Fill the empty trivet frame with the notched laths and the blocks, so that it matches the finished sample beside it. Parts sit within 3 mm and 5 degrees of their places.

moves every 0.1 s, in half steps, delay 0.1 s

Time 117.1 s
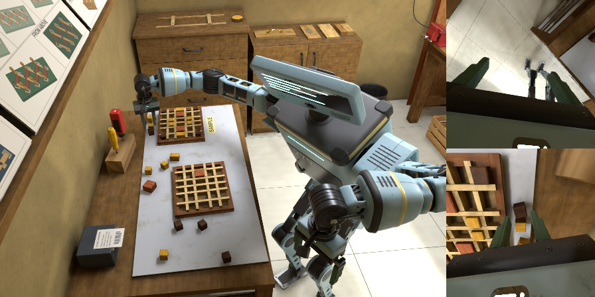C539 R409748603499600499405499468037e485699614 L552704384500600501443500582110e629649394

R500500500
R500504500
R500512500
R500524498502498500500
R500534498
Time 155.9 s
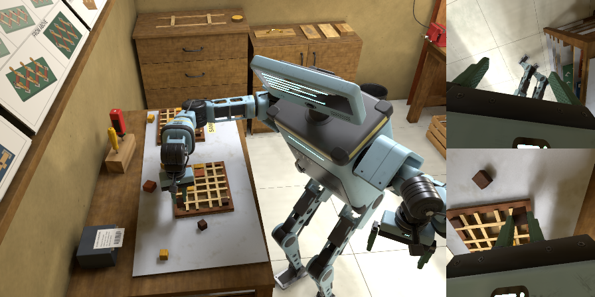C539 R456741477499600499402499480024e468699552 L604704388500600501411500545110e672686393

R501518508500504500500
R500506502500502500500
hold
hold
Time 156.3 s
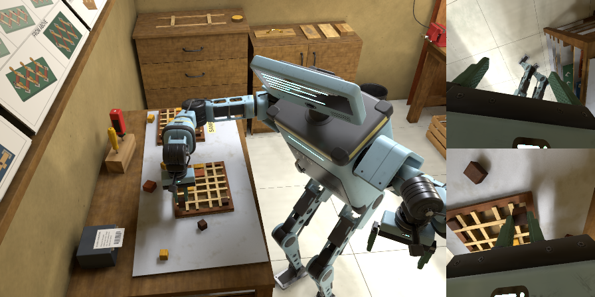C539 R456745480499600500401499486024e468701555 L604705388500600501411500545110e672686393

R500508500
R500516502
R498522502500502500500
R498522500
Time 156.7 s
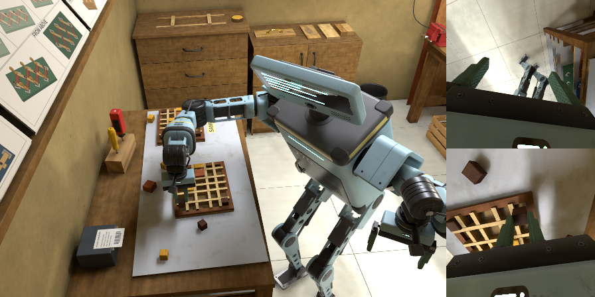C539 R456746481499600500401499486024e468702555 L604705388500600501411500545110e672686393

R500524500
R502522500
R500518500
R500512500
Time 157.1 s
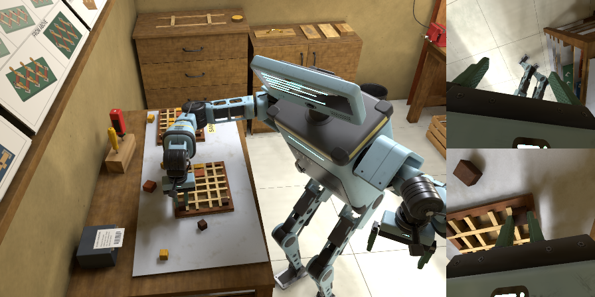C539 R456751481500600500401500487024e468704556 L604705388500600501411500545110e672686393

R500506500
R500502500
hold
hold
R500502500500500500510
